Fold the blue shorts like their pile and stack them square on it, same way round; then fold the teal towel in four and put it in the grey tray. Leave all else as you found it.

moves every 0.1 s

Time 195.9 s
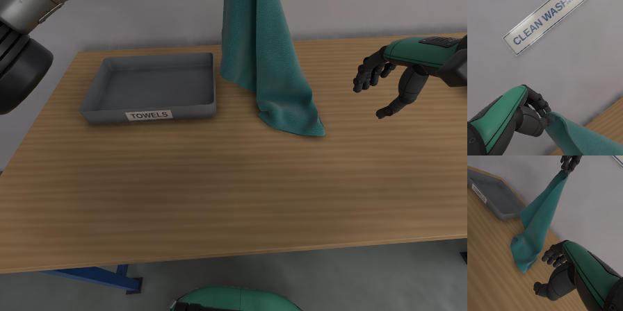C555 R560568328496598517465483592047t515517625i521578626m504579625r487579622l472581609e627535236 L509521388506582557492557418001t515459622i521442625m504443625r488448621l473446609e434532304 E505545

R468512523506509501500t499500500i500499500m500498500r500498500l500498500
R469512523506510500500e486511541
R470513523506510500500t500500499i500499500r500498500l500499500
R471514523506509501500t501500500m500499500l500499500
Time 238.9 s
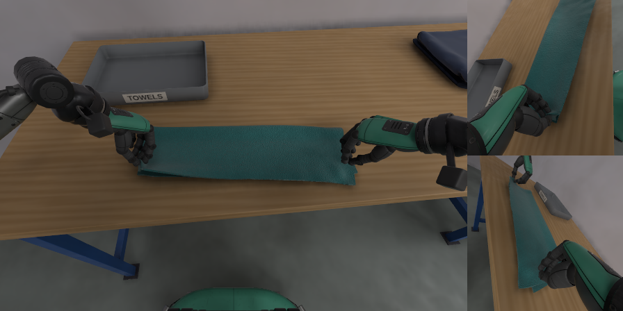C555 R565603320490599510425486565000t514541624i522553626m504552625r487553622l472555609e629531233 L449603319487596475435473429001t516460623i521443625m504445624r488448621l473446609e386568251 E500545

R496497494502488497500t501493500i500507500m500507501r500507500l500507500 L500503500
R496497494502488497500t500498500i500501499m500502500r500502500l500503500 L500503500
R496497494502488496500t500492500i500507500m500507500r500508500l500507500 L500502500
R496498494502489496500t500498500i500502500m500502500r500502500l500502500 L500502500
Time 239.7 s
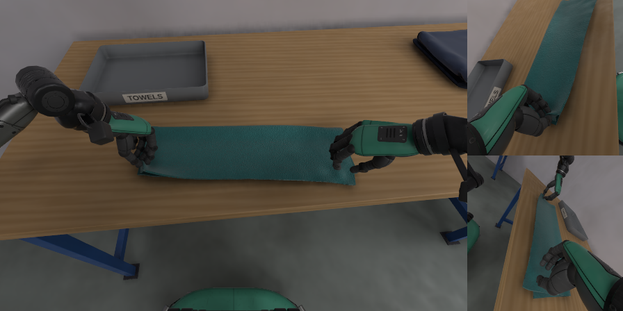C555 R561602315495599515407490535019t515530624i522564625m504564625r487564622l472566609e629532233 L449605319489597478435476428001t516460623i521443625m504445624r488448621l473446609e386569249 E500545

R495504495502489499500t500493500i499506500m500507500r500507500l500507500 L502501502503500498500
R495505495502489499500t500498500i499502500m500502500r500501500l500502500 L502502503504500499500
R496504495503489498500t500493500i500507500m500507500r500507500l500507500 L502501503504500499500
R496504495503489498500t500498500i500502500m500501500r500501500l500501500 L502501502503500498500
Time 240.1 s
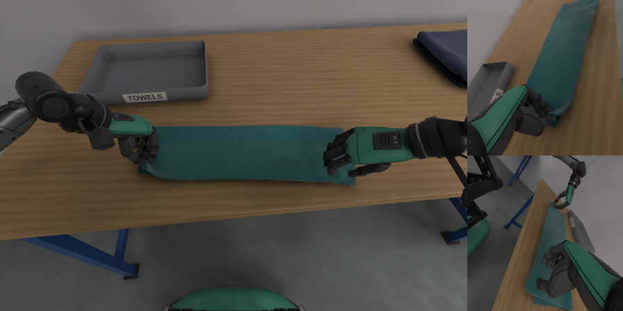C555 R559604313495598519402491518029t515525624i521569625m504569625r487569622l472572609e629535234 L450606320491598483435482427001t516460623i521443625m504445624r488448621l473446609e385569248 E500545

R496503496503489498500t500493500i500506500m500506500r500506500l500506500 L502501501503500498500
R498502497502490498500 L501501501503500498500
R499501498501494499500 L500500501502500499500
hold
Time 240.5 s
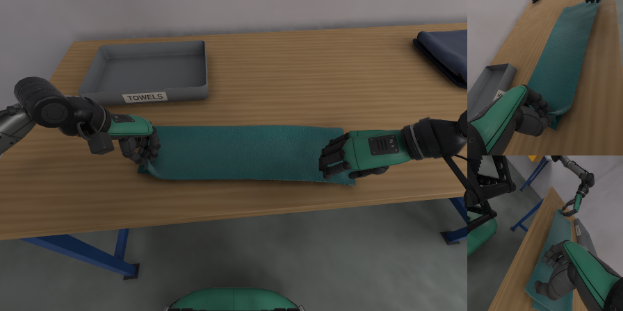C555 R558605312494598521400493505041t515519624i521575625m504575625r487575622l472577609e629538235 L451606321494599487434486426001t516460623i521443625m504445624r488448621l473446609e384569246 E500545

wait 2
R500501500
R500503501
R500505501
R500506501
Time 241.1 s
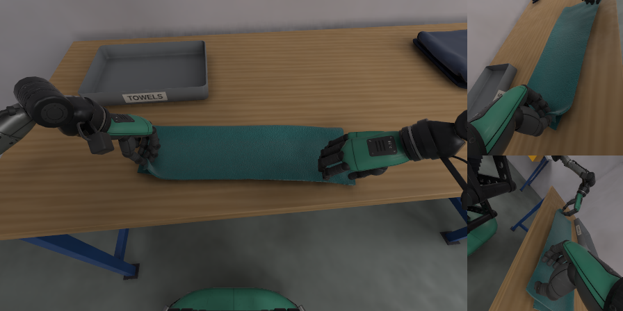C555 R558606312494598521400493504042t515518624i521575625m504575625r487575622l472578609e628539236 L451606321493599487434486426001t516460623i521443625m504445624r488448621l473446609e384569246 E500545

R499506501
R499506501
R500505501
R500504501
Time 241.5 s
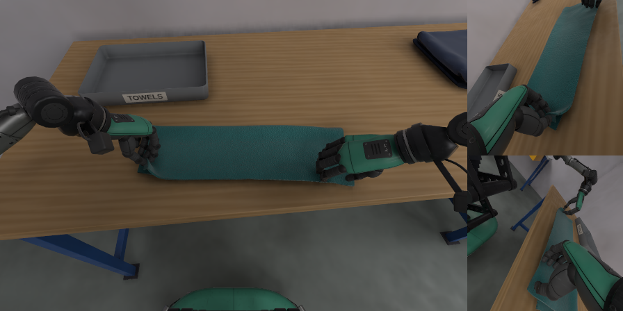C555 R558609312494598521400493504042t515518624i521575625m504575625r487575622l472578609e628541236 L451606321493599487434486426001t516460623i521443625m504445624r488448621l473446609e384568246 E500545

hold
hold
hold
R499501500t500503500i500499500m500499500r500496500l500495500
R498501500t501509499i500496500m500498500r500494500l500494500
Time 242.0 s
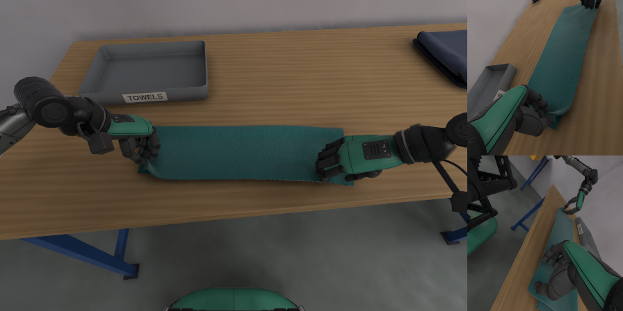C555 R557609312494598521400493505042t515518624i521575625m504575625r487575622l472577609e628541237 L451606321493599487434486426001t516460623i521443625m504445624r488448621l473446609e384569246 E500545

R497501500t501514498i500493499m500497499
R497501500t502515497i500493499m500496499l500497500
R497501500t501512497i500493498m500496499r500497500l500497500
R497500500t501508498i500495499m500496500r500497500l500497500
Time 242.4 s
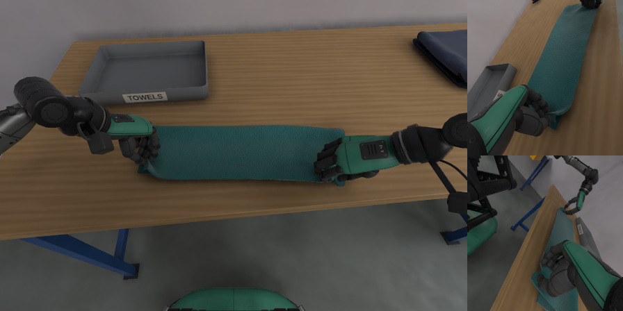C555 R556610313494598521400493504021t516533622i521567624m504571624r487569622l472571609e628542237 L451606321493599487434486426001t516460623i521443625m504445624r488448621l473446609e384568246 E500545

R498500500i500496499m500496500r500497500l500497500
R498500500t500503500i500497500r500497500l500497500
R498500500t500503500m500497500
R497500500t500504500i500497500m500497500r500497500l500497500
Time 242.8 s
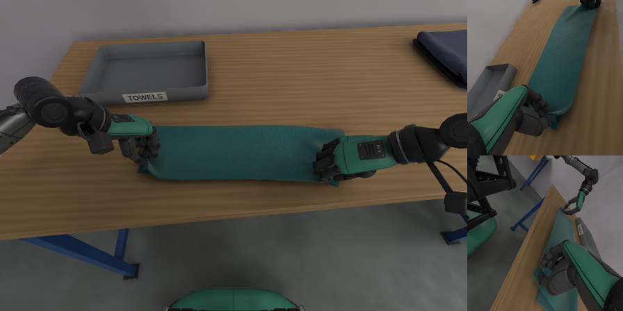C555 R555610313494598521400493505014t516537622i521563624m504568625r487565622l472567610e628543237 L451606321493599487434486426001t516460623i521443625m504445624r488448621l473446609e384569246 E500545

R497500500t500504499i500497500m500496499r500497500l500497500
R497501500t500504499i500497500r500497500
R497501500t500505499i500497500m501496500r500497500l500497500
Rm501496500
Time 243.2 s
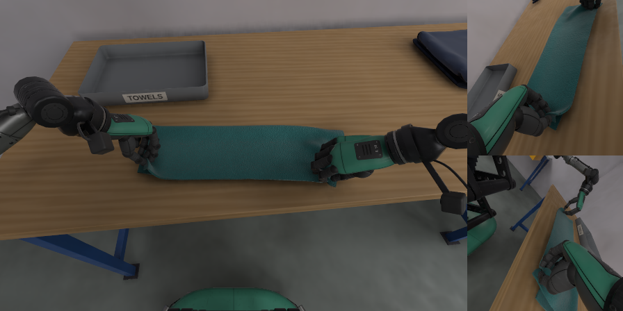C555 R554610313494598521400493504011t516538622i521560624m504566624r487562622l472564610e628544238 L451606321493599487434486426001t516460623i521443625m504445624r488448621l473446609e384569246 E500545

R498501500
R497501500t500506498i500497499m500495499r500498500l500498500
Rt500507498
hold
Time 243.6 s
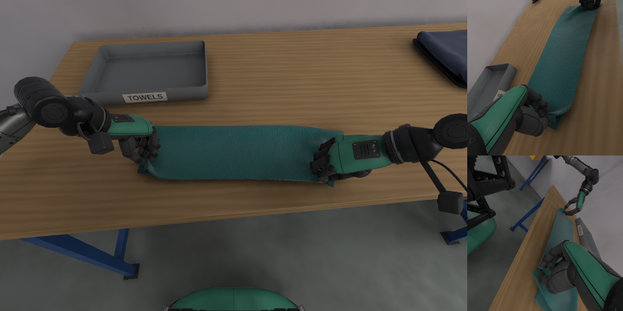C555 R553610313494598521400493504008t517538622i521559624m504564625r487560622l472562610e627544238 L451606321493599487434486426001t516460623i521443625m504445624r488448621l473446609e384569246 E500545

Rr500499500
Rm500496499l501499500
Ri500497500r500499500
Rt499506498
hold
Rt499507498i500496499m500496499r500499500l500499500
hold
R501498501r500499500
R501495502r500499500l500499500
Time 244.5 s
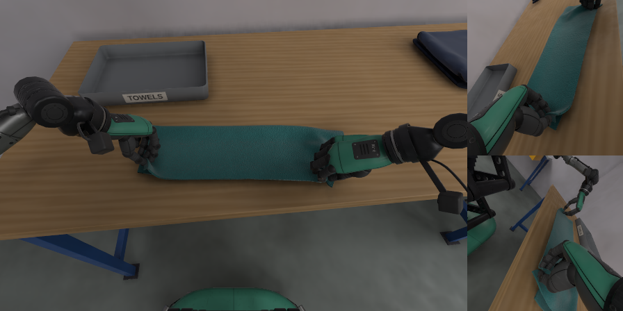C555 R553609313494598521400493504006t517539622i521559624m504562625r487558622l473559609e627544238 L451606321493599487434486426001t516460623i521443625m504445624r488448621l473446609e384569246 E500545

R502493503t499508498r500498500
R502491504i500495499m501496499
R502489505
R501488505t499508497l500499500
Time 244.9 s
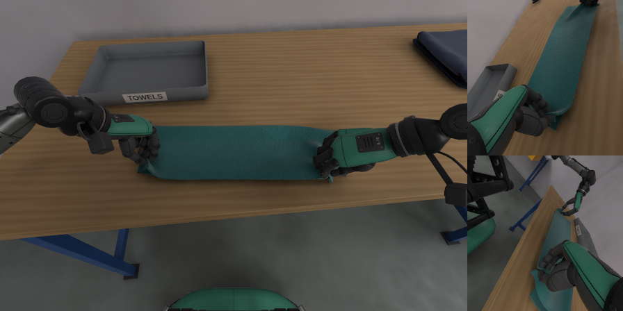C555 R554606314494598521400493504005t517540623i521559625m504561625r487557622l473559609e627544239 L451606321493599487434486426001t516460623i521443625m504445624r488448621l473446609e384568246 E500545

R501489505t499509497i500494498m500496499r500498499l500498500
R501490504
R501491504
R501493503i499494498m500495499
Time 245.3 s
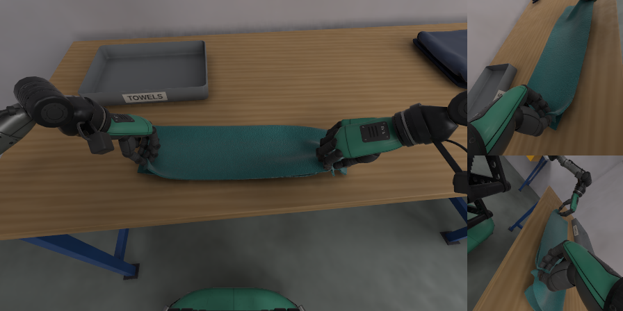C555 R554601316494598521400493504005t517540623i521559625m504561625r487555621l473557609e627544239 L451606321493599487434486426001t516460623i521443625m504445624r488448621l473446609e384569246 E500545

hold
hold
R500499500t499510496i500493498r500499500l500499500
hold
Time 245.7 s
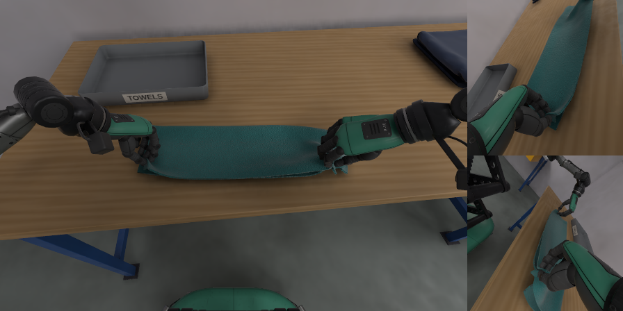C555 R554600317494598521400493504004t517540623i520559625m504560626r487555621l473557609e627544240 L451606321493599487434486426001t516460623i521443625m504445624r488448621l473446609e384568246 E500545

Rm500496498
R500497501501501500500 L500496500501500499500
R500493502 L500492501
R501490503501501500500 L500489502501500499500
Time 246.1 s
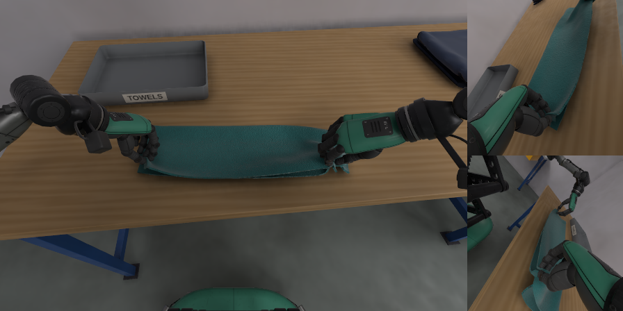C555 R554599317494597522400493505004t517540623i521558625m504559625r487554621l473556609e627543239 L451605321494599488434487426001t516460623i521443625m504445624r488448621l473446609e384568246 E500545

R501489503501501500500 L501487503500500498500
R500488505501502500500 L501486504500499497500
R500488506 L500485505501499497500
R501488507501502499500 L500484506501500498500
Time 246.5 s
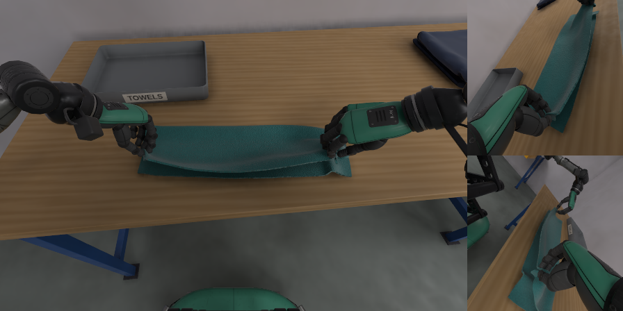C555 R555594319494597523401493507004t517540623i521558625m504559625r487554621l473556609e627543240 L451599323498599489434490425001t516460623i521443625m504445624r488448621l473446609e384567247 E500545

R501487507 L500485506501500498500
R500487508501502500500 L500485507501500497500
R500488509502502500500 L499485509501500497500
R501488511502502500500 L500486510501500497500
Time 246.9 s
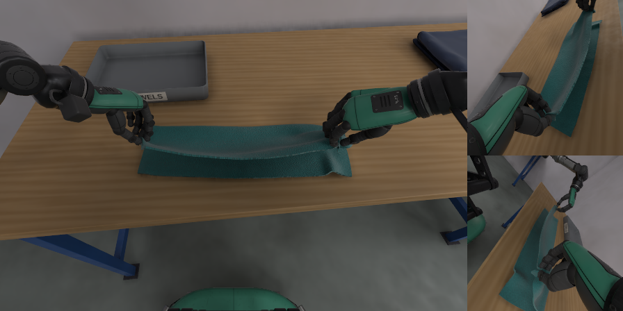C555 R555589323496597525401493510004t517540623i521558625m504560625r487554621l473556609e627544242 L451592326501600490434494425001t516460623i521443625m504444624r488448621l473446609e385567250 E500545

R501489511501502500500 L500487510501500498500
R501490511501502500500 L500489510501500498500
R501491511502502500500 L500489510501500497500
R500492511 L500490510
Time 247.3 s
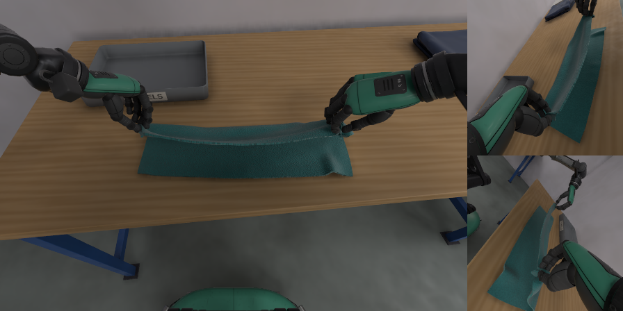C555 R555584328496596527401493512004t517540623i521558625m504560625r487554621l473556609e626546245 L451587331505600492434497425001t516460623i521443625m504444624r488448621l473446609e386567253 E500545

R500492510501502500500 L500491510501499498500
R501494509 L500493509
R501495508501501499500e498500506 L500495507501500499500
L500497504
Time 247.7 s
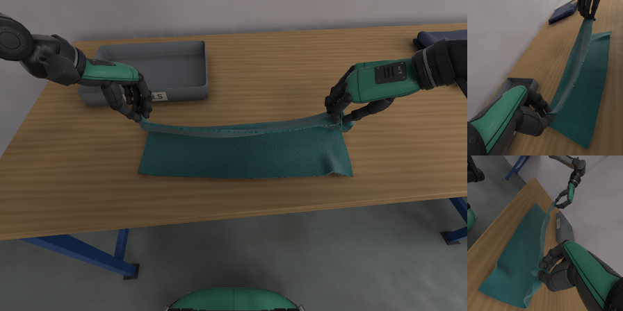C555 R555582332497596528401493514004t517540623i521558625m504560625r487554621l473556609e624548248 L451585335507599493434499425001t516460623i521443625m504444624r488448621l473446609e388567256 E500545

hold
R500500500
hold
hold
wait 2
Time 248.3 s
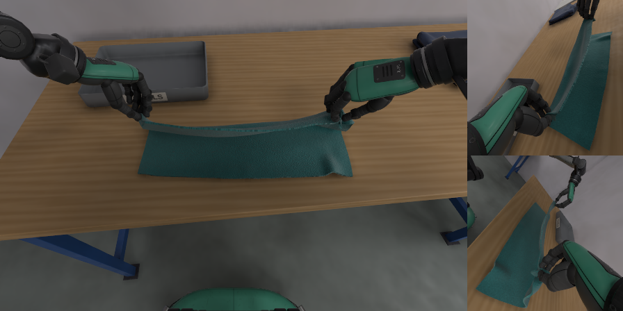C555 R555582333498596528401493514004t517540623i521558625m504560625r487554621l473556609e624548248 L451584335508599493434500425001t516460623i521443625m504444624r488448621l473446609e388567257 E500545

R500497505500501500500 L500497504500499499500
R500494512 L500495508500499498500
R500493518500502500500 L500494511500499498500
R500494521 L499494513500499498500
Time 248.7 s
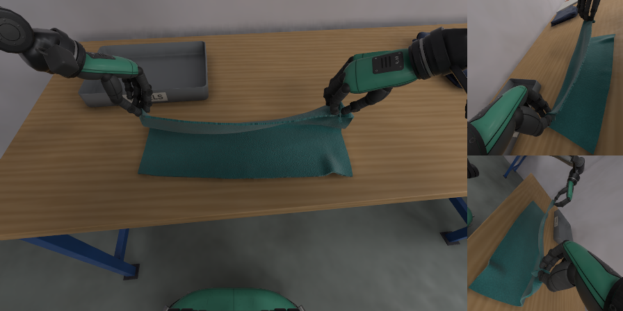C555 R555580337498596528402493516004t517540623i521558625m504560625r487554621l473556609e622551252 L451583338510599493435501424001t516460623i521443625m504444624r488448621l473446609e389568259 E500545

R500494523500502500500 L499493515500498497500
R500494525501503500500 L499493516500498497500
R500496526501503500500 L499495516500498497500
R500499526500502500500 L499496516500498497500
